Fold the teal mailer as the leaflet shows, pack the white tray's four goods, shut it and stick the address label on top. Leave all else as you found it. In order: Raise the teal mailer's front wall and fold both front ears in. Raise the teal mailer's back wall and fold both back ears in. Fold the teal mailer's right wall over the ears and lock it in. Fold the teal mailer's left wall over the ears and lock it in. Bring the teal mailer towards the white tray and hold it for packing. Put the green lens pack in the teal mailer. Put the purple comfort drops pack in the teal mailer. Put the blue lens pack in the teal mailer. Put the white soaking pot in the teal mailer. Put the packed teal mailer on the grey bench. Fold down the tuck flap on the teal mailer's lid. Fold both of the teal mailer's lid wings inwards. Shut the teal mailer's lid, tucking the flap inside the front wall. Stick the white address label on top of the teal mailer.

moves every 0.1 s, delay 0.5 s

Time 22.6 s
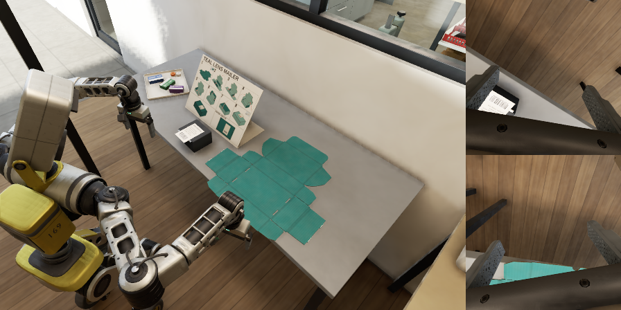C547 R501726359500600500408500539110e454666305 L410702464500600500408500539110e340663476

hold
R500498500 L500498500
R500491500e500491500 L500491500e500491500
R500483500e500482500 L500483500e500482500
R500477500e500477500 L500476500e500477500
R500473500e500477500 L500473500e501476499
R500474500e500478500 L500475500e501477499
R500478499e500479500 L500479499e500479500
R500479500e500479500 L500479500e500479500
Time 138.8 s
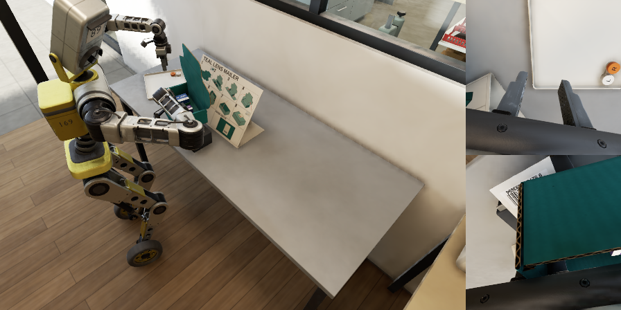C547 R455724497541589520454500589009e468667424 L411712600500600499497501600042e339654603

L496526548501513499500e518508500
L496522539501511500500
L498515528501508500500
L500508514501505499500
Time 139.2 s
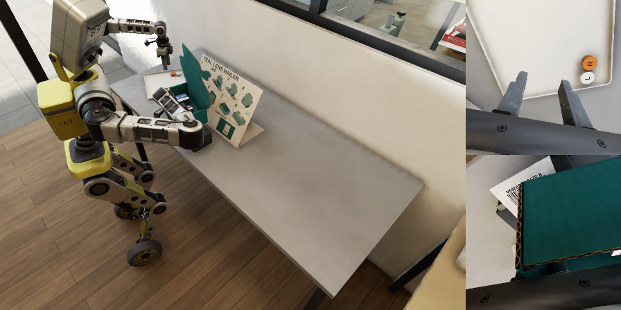C547 R455724497541589520454500589009e468666424 L408723622500600500517500599042e339657604

L501502504
hold
hold
hold
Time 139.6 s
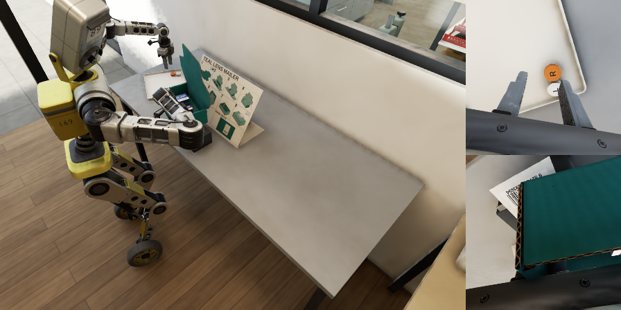C547 R455724497541589520454500589009e468666424 L405734641499600499534501594042e347661604

hold
L505500499500492500500
L510500499499483500500
L512500498499480500500
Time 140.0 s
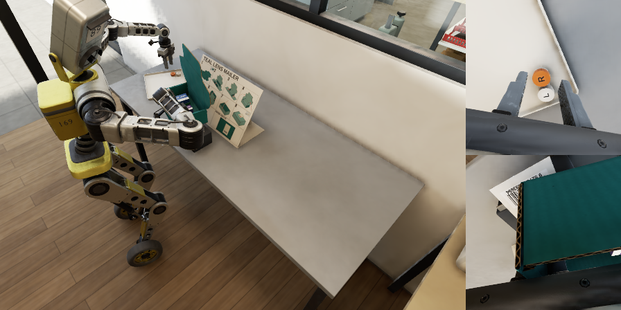C547 R455724497541589520454500589009e468666424 L405736645500600500538500592042e349662604

L511500498500481500500
L510500498500481500500
L511500499500481500500
L509500499500483500500
L507500499500488500500
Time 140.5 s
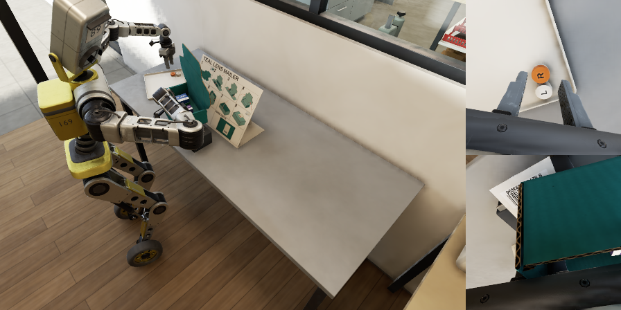C547 R455724497541589520454500589009e468666424 L407736645500600500527500596042e351662604

L504500499500493500500
L502500499
hold
hold
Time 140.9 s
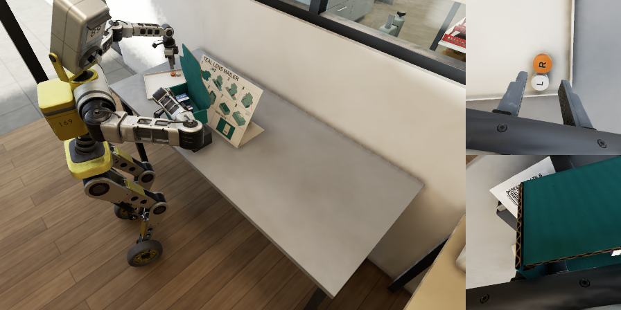C547 R455724497541589520454500589009e468666424 L412736644500600500498500600042e355663603

L500515500500503500500e505503499
L500529499500506500500
L500531499
L500524500500502500497
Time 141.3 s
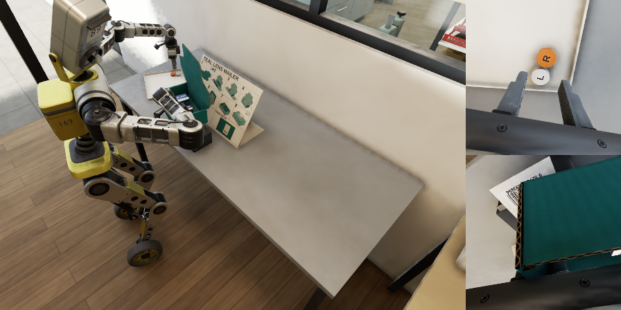C547 R455724497541589520454500589009e468666424 L414736644500600500486500599042e357663603

L500517500
L500512500500500500497
hold
hold
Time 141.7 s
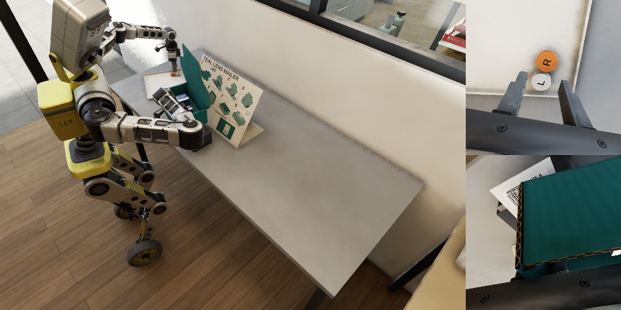C547 R455724497541589520454500589009e468667424 L414742644500600500490500600042e359665602

L500500500
L500500500500500500497
hold
L500500500500500500497
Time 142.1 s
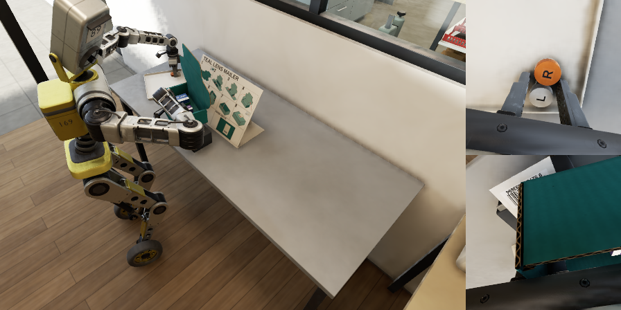C547 R455724497541589520454500589009e468666424 L414751644500600500492500600036e361670601

hold
L500500500500500500497
hold
L499500500500500500497
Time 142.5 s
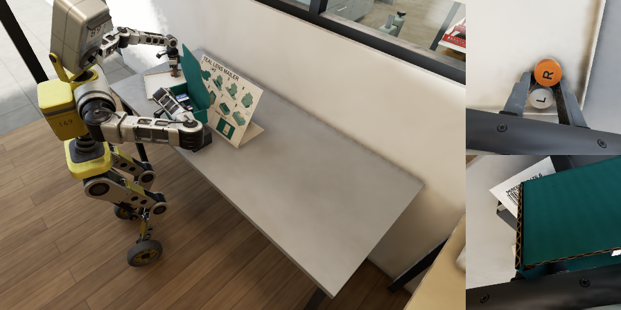C547 R455724497541589520454500589009e468666424 L414751644500600500492500600033e362670601

hold
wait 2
L500477500
L500454497
Re500500498 L500446487501498500500e479470506
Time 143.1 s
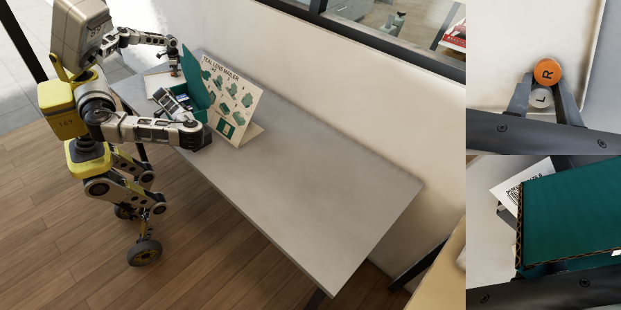C547 R455724497541589520454500589009e468666424 L414751644500600500492500600029e362670601

L500454474500496500500
L499463462500494500500
L498470454500494500500
L499473451499494500500
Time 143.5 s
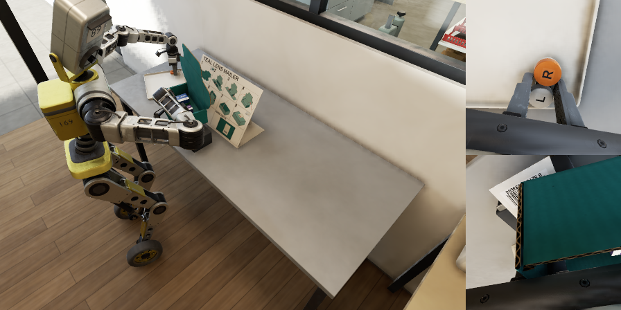C547 R455724497541589520454501589009e468667424 L414745644500600500492500600029e360668602

L499474450499493501500
L499474450499493501500e490489499
L499474450499493500500
L499474450499493500500
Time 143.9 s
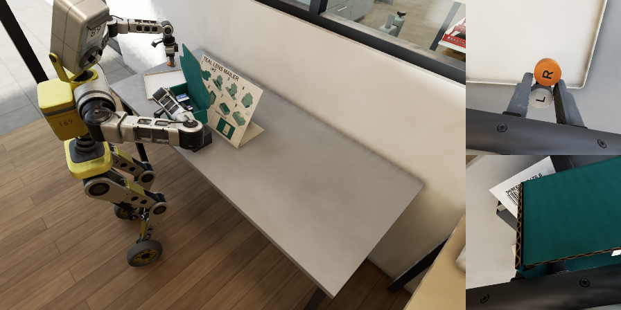C547 R455724497541589520454501589009e468666424 L414726631500600501485499599029e350658604

L499474450499493500500
L500474450499493500500
L501475449500493501500e512484497
L505479448499494501500
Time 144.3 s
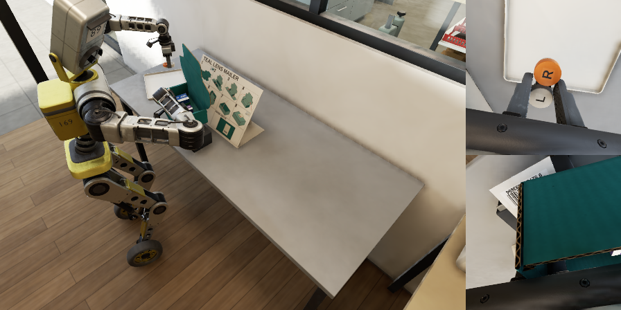C547 R455724497541589520454501589009e468666424 L414715610500600500476500597029e342654604

L511485448499495500500
L518493449499496500497
L524499450499496500497e543485488
L528502451499497500500e546485484
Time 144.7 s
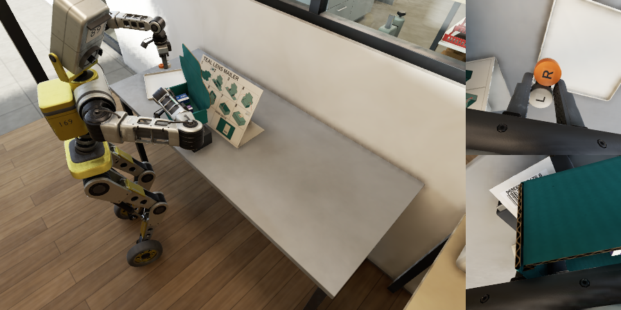C547 R455724497541589520454501589009e468666424 L414704589501600500466500594029e342650603

L528502452500497500500
L528502452500497500497
L527503453499497500500
L521502463
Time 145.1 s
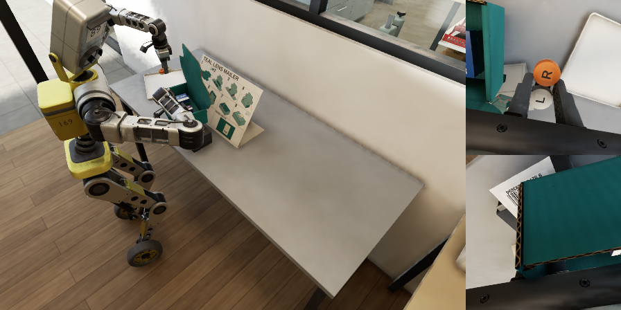C547 R455724497541589520454501589009e468666424 L420698567500600500459500591027e353643601

L513501476500499499500
L506500489e509497492
L502500497e502497497
Le499498500
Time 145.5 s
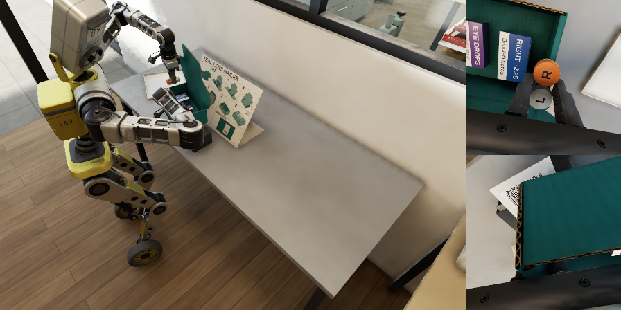C547 R455724497541589520454501589009e468666424 L432699546499600500455499589027e374638593

hold
hold
hold
L500518500
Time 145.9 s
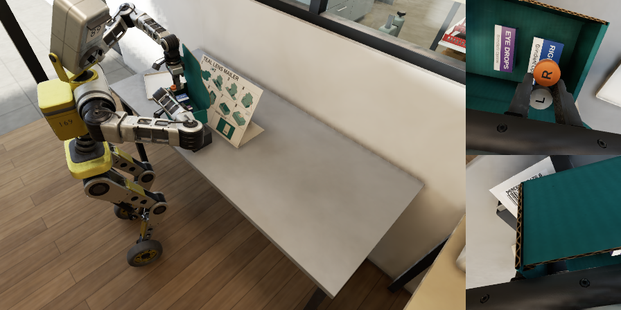C547 R455724497541589520454500589009e468666424 L437700537500600500453500588027e385637586

L500533500
L500533500
L500522500
L499512500
L500506500500500500509
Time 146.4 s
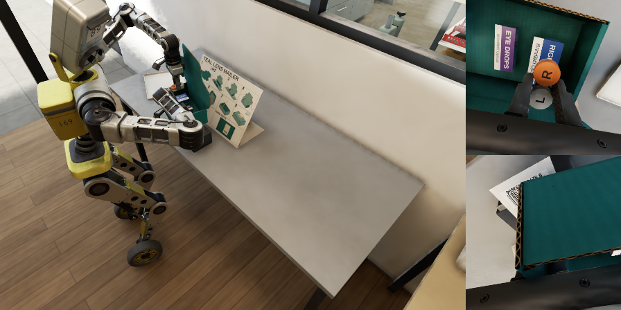C547 R455724497541589520454500589009e468666424 L437700537500600500453500589027e385636586

L500503500
hold
hold
hold
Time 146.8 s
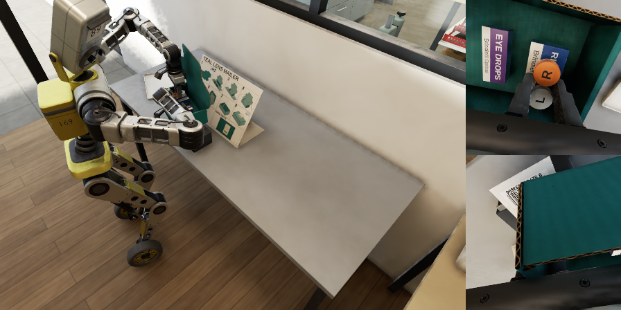C547 R455724497541589520454500589009e468666424 L437712537500600500454500589027e387642587

hold
L499476501e493485500
L497455505500500499515
L486461519499499496500
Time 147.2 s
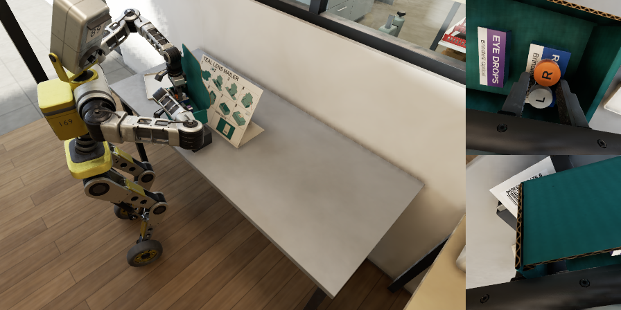C547 R455724497541589520454501589009e468666424 L437714537500600500454500589036e387643587

L474480534499499493500
L469491543499500491500
L468495544500500490500
L467497544500499491500e431516522
L467497544500499491500e429521515
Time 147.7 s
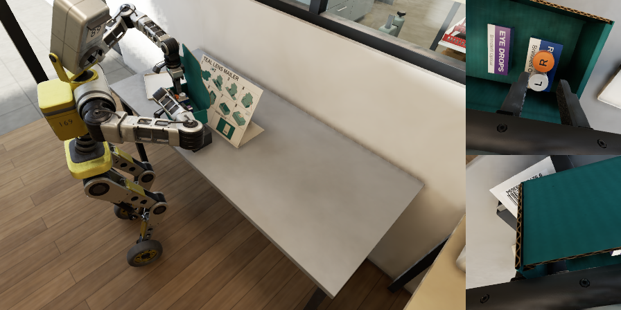C547 R455724497541589520454500589009e468666424 L436702539502600500453501589050e384638587

L469497542500499491500e431526508
L473497537500499493500e441527502
L484498522500500496500e467515498
hold
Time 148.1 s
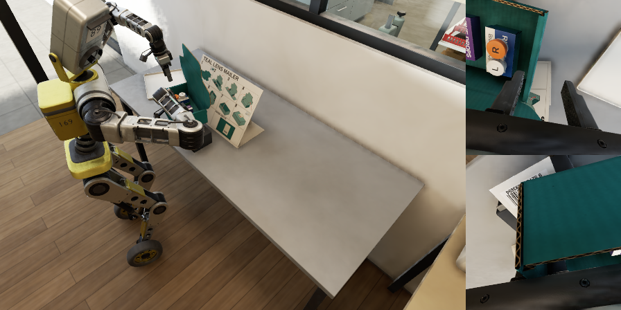C547 R455724497541589520454500589009e468666424 L423698557515599499453508588051e360641599

L500500500
hold
B499500501
B492500510
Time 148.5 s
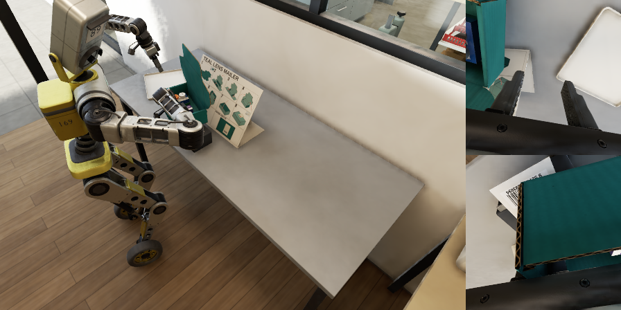C547 R455724497541589520454501589009e468667424 L410697573527596499453514587051e331651602

B480500527
B467499545
R497497501 L497499500 B458498557
B455497562
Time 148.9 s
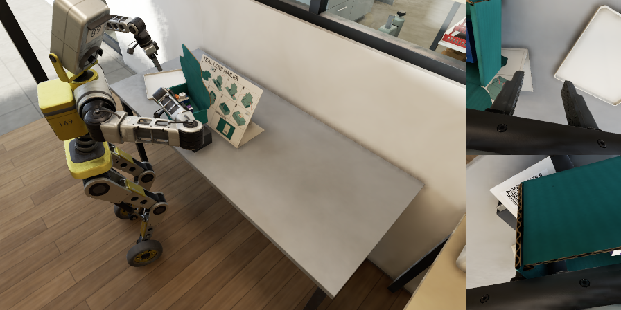C547 R455724497541589520454501589009e468667424 L410697574528596499454514588051e328652602

R500499500502500500500 L499500500 B457497559
B464498550
B475499534
L502500500 B489500516
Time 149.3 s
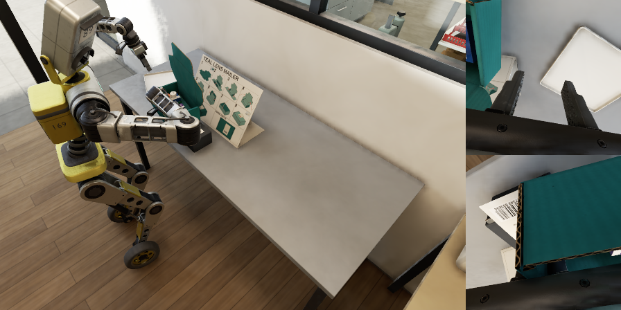C547 R443724502538589524446501584009e465667428 L391697574527596502446514583051e313652596

R502501500 L503501500
hold
L501500500
hold
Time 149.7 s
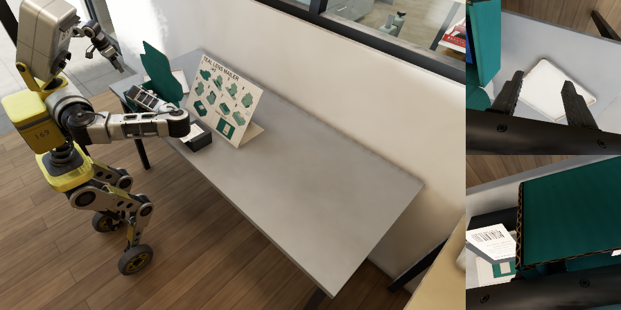C547 R423723506534589531433500574009e455667438 L359697568527596506433514573051e276652576

hold
hold
R511510518 L504500509507504501503
R522521536 L509501518514509501500
